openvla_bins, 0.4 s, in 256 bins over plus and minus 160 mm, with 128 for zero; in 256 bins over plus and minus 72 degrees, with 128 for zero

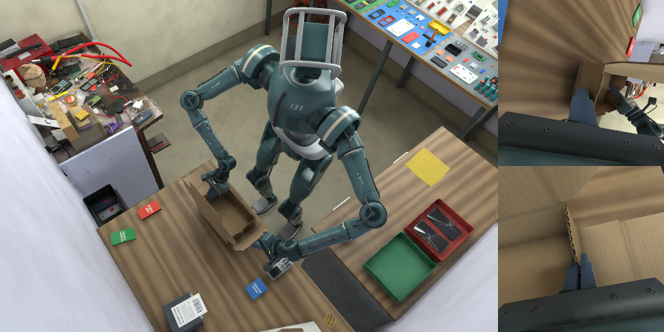R -181 144 1633, -43 74 52, -65 -66 39, 2. L 23 312 1435, -63 7 77, -47 -83 -31, 0. Base. Camera 1503, 2 -52 -86

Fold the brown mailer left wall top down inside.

128 128 128 128 128 128 0 108 98 128 112 128 121 54 128 128 128
